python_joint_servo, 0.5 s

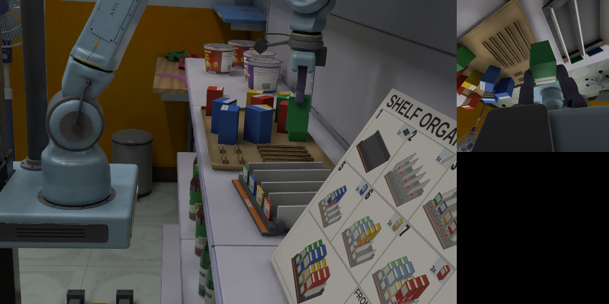R joints -10 18 -24 97 -15 80 -25, 521 -71 174, -1 0 -100, -24 -97 0, 34. Torso joints 541. Base. Camera 251 -1193 413, 11 94 -31, 99 -10 6
arm.servo_j([-0.172, 0.316, -0.422, 1.685, -0.254, 1.391, -0.443])
arm.gripper.move(0.034)
torso.move(0.541)
base.move(0.000, 0.000, 0.000)

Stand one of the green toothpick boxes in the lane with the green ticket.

arm.servo_j([-0.003, 0.412, -0.404, 1.676, -0.182, 1.283, -0.906])
